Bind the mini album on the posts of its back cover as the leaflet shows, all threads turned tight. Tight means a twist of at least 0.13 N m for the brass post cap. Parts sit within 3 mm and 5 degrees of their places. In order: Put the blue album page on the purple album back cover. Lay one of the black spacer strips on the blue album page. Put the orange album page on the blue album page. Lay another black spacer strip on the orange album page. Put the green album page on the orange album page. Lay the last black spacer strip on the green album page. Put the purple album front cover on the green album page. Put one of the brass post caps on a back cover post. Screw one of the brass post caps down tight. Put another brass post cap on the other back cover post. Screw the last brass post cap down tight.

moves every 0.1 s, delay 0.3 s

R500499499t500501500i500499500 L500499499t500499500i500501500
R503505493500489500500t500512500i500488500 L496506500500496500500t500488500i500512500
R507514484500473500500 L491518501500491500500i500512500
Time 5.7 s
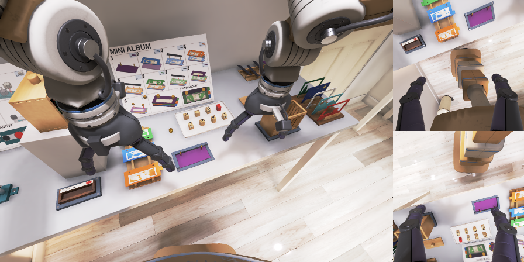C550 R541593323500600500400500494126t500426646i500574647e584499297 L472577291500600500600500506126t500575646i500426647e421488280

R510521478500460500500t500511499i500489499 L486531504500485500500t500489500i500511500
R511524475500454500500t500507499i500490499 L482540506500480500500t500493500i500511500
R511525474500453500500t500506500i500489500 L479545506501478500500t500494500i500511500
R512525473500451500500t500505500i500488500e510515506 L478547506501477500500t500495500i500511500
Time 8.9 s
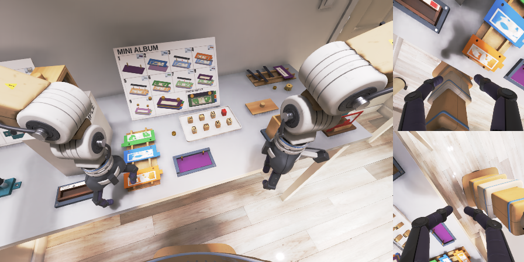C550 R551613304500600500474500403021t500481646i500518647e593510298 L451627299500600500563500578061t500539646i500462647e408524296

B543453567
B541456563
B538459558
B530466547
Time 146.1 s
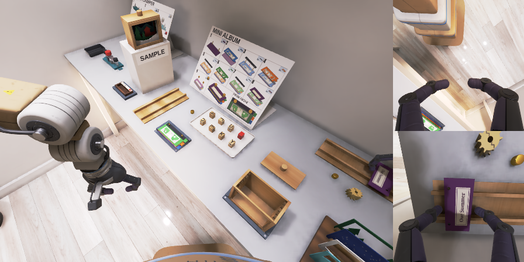C550 R663642318500600500432500573064t500460646i500540646e632547279 L449628298500600500401500486032t500524630i500476631e402533294

R498502499
R499501499
R499500498
hold
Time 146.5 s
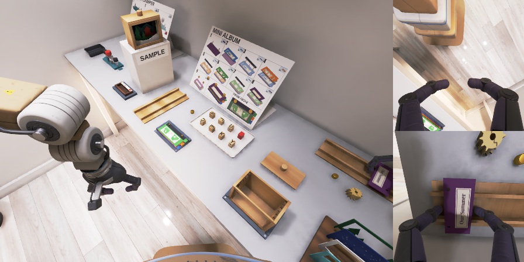C550 R663644318500600500432500573064t500460646i500540646e632548279 L449628298500600500401500486032t500524630i500476631e402533294

hold
hold
Rt500505500i500495500
hold
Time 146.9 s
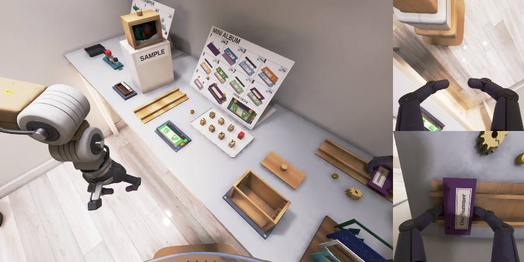C550 R664645318500600500432500573064t500460646i500540646e631549279 L449628298500600500401500486032t500524630i500476631e402533294

Rt500505500i500495500
Rt500505500i500495500
Rt500502500i500497500
Rt500504499i500493499
hold
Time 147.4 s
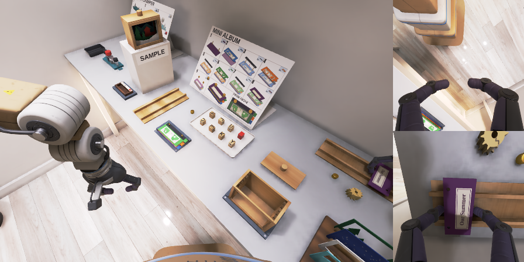C550 R664645318500600500432500573055t500464646i500536647e631549279 L449628298500600500401500486032t500524630i500476631e402533294

Rt500505499i500492499
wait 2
R498485498
R498472498
R498464498
R498463498
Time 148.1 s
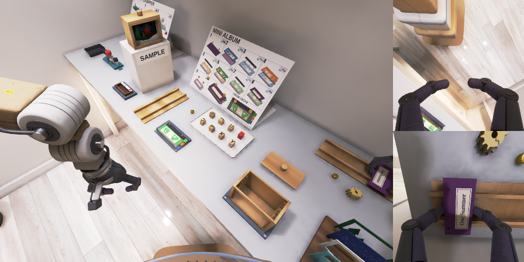C550 R664645318500600500432500573054t500465646i500535646e631549279 L449628298500600500401500486032t500524630i500476631e402533294

R497462498
R493465498499499500500
R479472496499493500500
R463481494500486500500
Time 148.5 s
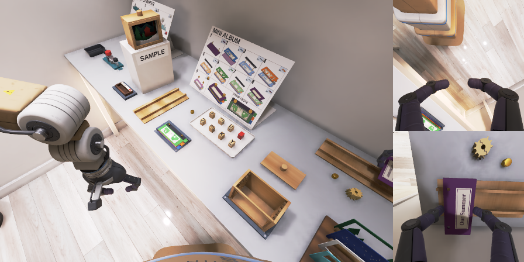C550 R663632318500600501432500573054t500465646i500535646e635541276 L449628298500600500401500486032t500524630i500476631e402533294

R450488493500482500500
R444493492500480500500e505496487
R443495493499480501500e502496496
R443496493499480501500e499496502
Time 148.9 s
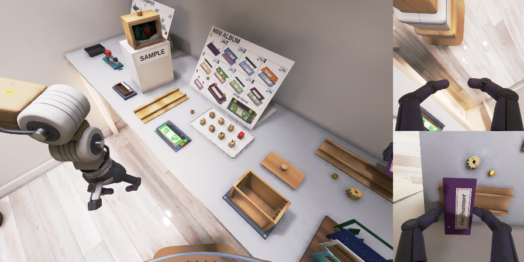C550 R656622317500600500425500566054t500465646i500535646e639535269 L449628298500600500401500486032t500524630i500476631e402533294

R443496493499480501500
R443495493499480501500
R443495493499480502500
R443496492499479502500e489489521
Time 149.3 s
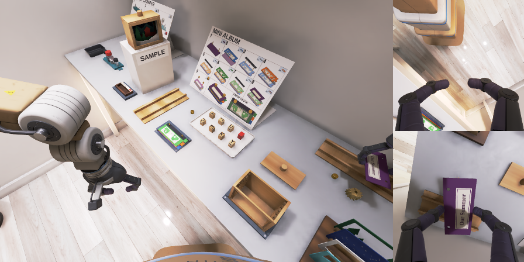C550 R634620315501600500410501543054t500465646i500535646e640534265 L449628299500600500401500486032t500524630i500476631e402533294

R443496492499479501500e485488526
R441496493500479501500e479488531
R442496492499480501500e476491533
R442495492499480501500e473490534
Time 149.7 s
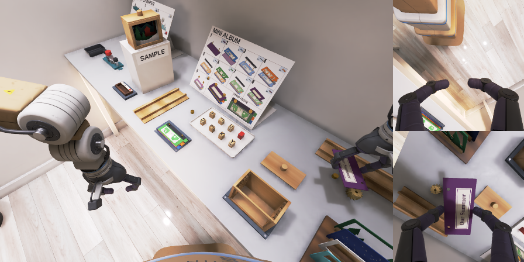C550 R611618312501600500401501515054t500465646i500535646e638532271 L449628299500600500401500486032t500524630i500476631e402533294

R442496492499480501500e467492536
R443496493500480501500e463493535
R442495493500479501500e457488534
R442495492499479501500e452484531
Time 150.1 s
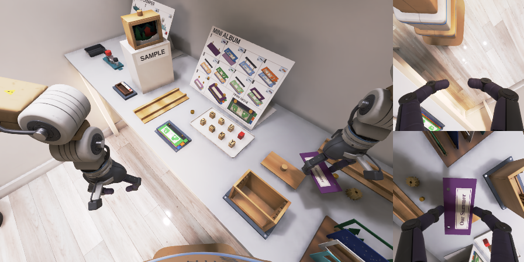C550 R588617310501600500401501486054t500465646i500535646e628527283 L449628299500600500401500486032t500524630i500476631e402533294

R446495492499481501500e450489526
R451496493500483501500e456494520
R464497495500487501500
R479498496500492501500
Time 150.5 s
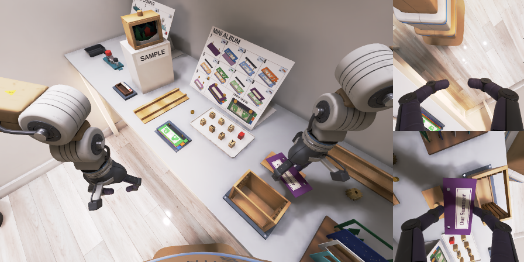C550 R565615307501600500410501457054t500465646i500535646e610522297 L449628298500600500401500486032t500524630i500476631e403533294

R490498498500496501500
R495498499500498501500
hold
hold
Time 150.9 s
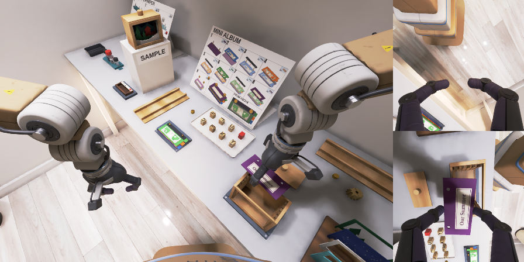C550 R550614305501600500419501441054t500465646i500535646e596519303 L450628298501600500401501486032t500524630i500476631e403533294

R500499498500500500500
hold
hold
hold
hold
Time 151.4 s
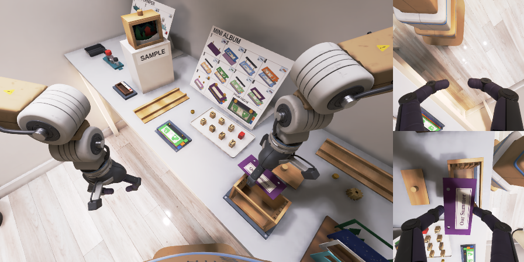C550 R548614305500600500420500439054t500465646i500535646e595519304 L449628298500600500401501486032t500524630i500476631e403533294

R501499499
R502499499
R502500499
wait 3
B501501498
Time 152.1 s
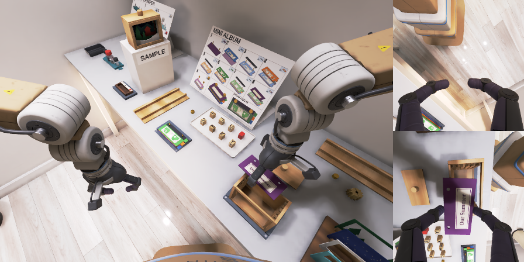C550 R549614305500600500420500439054t500465646i500535646e596520304 L449628298501600500401501486032t500524630i500476631e403533294

B503506493
B506513484
B511522473
B515529464
B519536455
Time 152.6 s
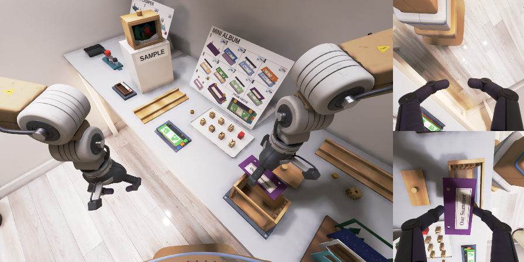C550 R548614305500600500420500439054t500465646i500535646e595520304 L449628299500600500401500486032t500524630i500476631e402533294

B523542447
B526547441
B529552435
B532558427
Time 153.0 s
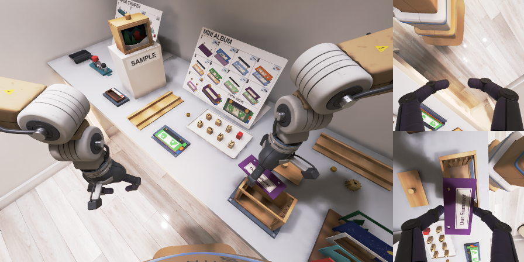C550 R548614306500600500420500439054t500465646i500535646e595520304 L449628299500600500401500486032t500524630i500476631e402533295

B534561423
B535562422
B537565418
B537564419
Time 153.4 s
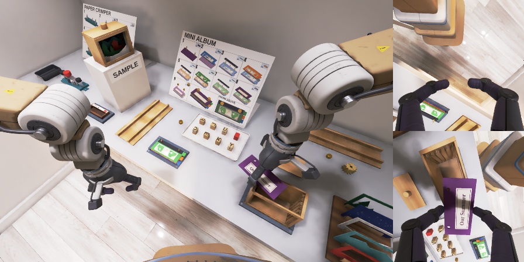C550 R548614306500600500420500440054t500465646i500535646e595520304 L449628299500600500401500486032t500524630i500476631e402533295

B537564418
B537563420
B534560424
B532557428
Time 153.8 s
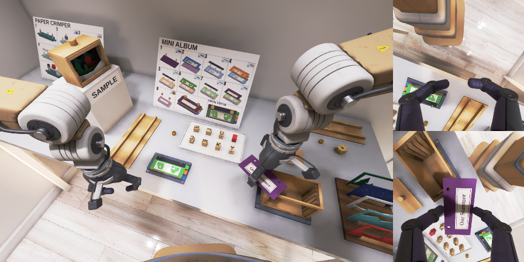C550 R549614306500600500420500440054t500465646i500535646e596520304 L450628299501600500401501486032t500524630i500476631e403533295

B530553433
B527549439
B524544445
B520538453
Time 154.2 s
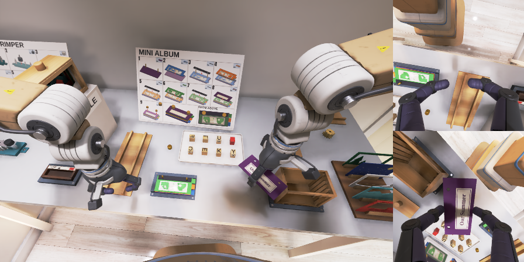C550 R549614305500600500420500439054t500465646i500535646e596520304 L450628298501600500401501486032t500524630i500476631e403533294

B516530463
B512523471
B508515481
B503507491
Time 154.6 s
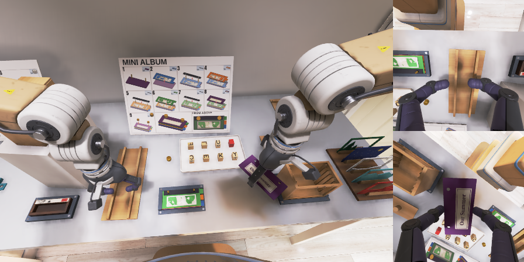C550 R549614305500600500420500439054t500465646i500535646e597520303 L450628298501600500401501486032t500524630i500476631e404533294

hold
hold
hold
hold
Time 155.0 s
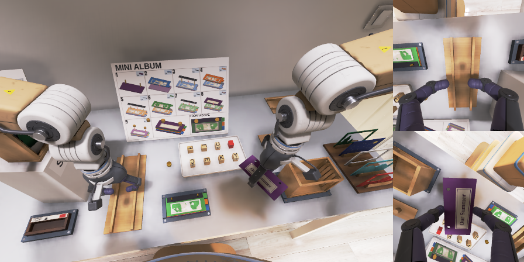C550 R549614305500600500420500440054t500465646i500535646e597520303 L450628298501600500401501486032t500524630i500476631e404533294

hold
hold
hold
hold
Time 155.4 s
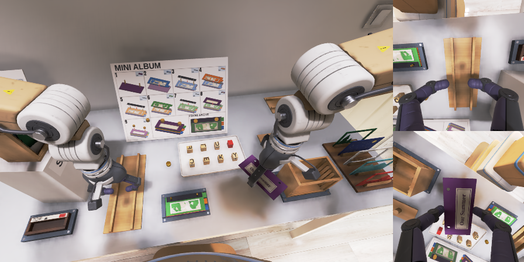C550 R549614305500600500420500440054t500465646i500535646e596520304 L449628298500600500401500486032t500524630i500476631e403533294

Re504513502
Re506523503
Re506526503
R496501498500497500500 L504500503500495500500
R484506495500490500500 L513503514500484500500
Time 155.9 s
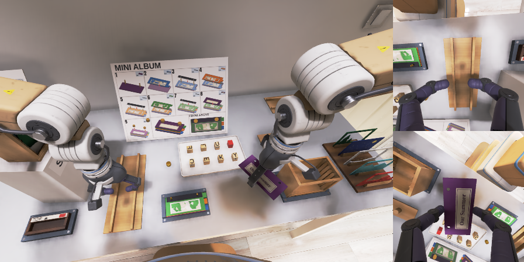C550 R549614305500600500420500439054t500465646i500535646e596522304 L449628298501600500401501486032t500524630i500476631e403533294

R470513492501483500500 L522506526500471500500
R459518489501476500500 L530509536500460500500
R453520488500472500500 L535510541501455500500
R451522487500470500500 L538511542501453500500
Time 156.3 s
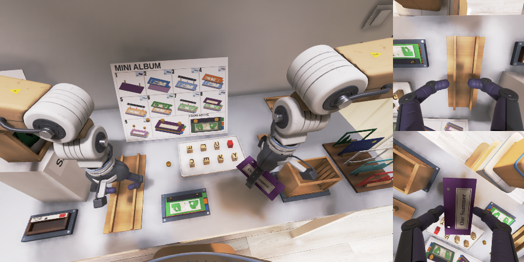C550 R546616305500600500424499435054t500465646i500535646e595529306 L451629301500600500403500477032t500524630i500476631e405534295

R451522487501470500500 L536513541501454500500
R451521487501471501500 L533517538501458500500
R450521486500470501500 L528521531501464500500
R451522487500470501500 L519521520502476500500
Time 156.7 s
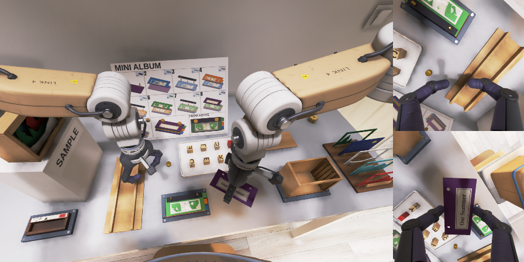C550 R528625300500600499454500411054t500465646i500535646e575535309 L465633317500600499434499425032t500524630i500476631e421540300

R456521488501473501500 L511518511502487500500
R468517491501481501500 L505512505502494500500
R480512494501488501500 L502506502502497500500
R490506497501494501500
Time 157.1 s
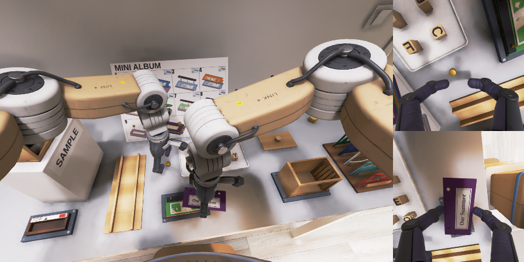C550 R507634295500600499495499400054t500465646i500535646e553542306 L476642330500600498479498402032t500524630i500476631e440549300

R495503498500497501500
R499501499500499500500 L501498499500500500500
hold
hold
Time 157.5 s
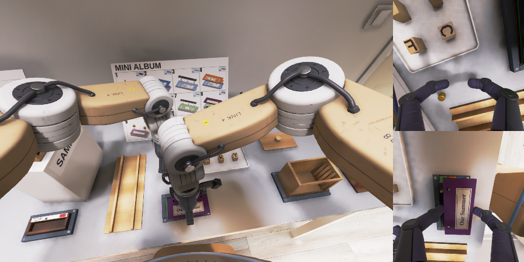C550 R497640293500600500516500401054t500465646i500535646e543545302 L478646332500600500485500401032t500524630i500476631e444552299

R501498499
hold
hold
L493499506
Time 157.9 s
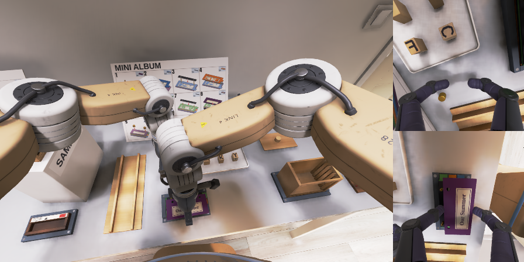C550 R497641293500600500516500401054t500465646i500535646e542546302 L478646333500600500485500401032t500524630i500476631e444552299

L485499514
L478499520
L476499523
L480498518e512502498
L487497512e511502498
